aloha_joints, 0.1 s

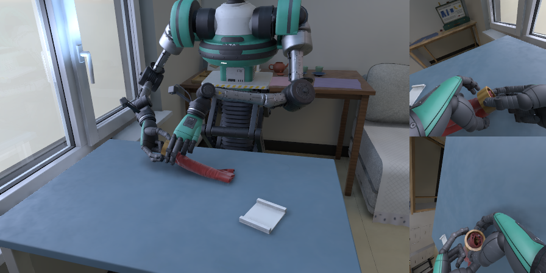R joints -2 38 -14 110 61 -39 103, 483 -136 69, 37 92 -8, 50 -28 -82, 45, tips 14 15 124, 23 76 126, 6 75 125, -10 43 56, -22 42 51. L joints 40 12 -60 95 9 -70 73, 491 -98 53, 1 -33 -94, -100 -4 1, 66, tips 15 -7 125, 24 -88 125, 6 -86 126, -10 -40 65, -21 -39 59. Torso joints 263. Base. Camera 1291 264 478, -88 -29 -39, -30 95 -3
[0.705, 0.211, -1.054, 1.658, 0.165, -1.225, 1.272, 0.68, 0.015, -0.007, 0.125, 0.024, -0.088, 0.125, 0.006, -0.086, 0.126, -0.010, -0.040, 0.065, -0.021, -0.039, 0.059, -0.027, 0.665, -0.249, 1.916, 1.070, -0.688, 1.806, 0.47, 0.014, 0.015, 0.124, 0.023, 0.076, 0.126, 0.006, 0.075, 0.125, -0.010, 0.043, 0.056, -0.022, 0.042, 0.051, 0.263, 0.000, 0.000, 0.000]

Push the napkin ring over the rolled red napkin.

[0.705, 0.211, -1.054, 1.658, 0.166, -1.225, 1.272, 0.68, 0.015, -0.007, 0.124, 0.024, -0.087, 0.125, 0.006, -0.087, 0.126, -0.010, -0.040, 0.066, -0.021, -0.039, 0.059, -0.027, 0.665, -0.249, 1.916, 1.070, -0.688, 1.806, 0.32, 0.017, 0.034, 0.121, 0.022, 0.067, 0.125, 0.006, 0.064, 0.122, -0.010, 0.042, 0.056, -0.022, 0.042, 0.051, 0.263, 0.000, 0.000, 0.000]
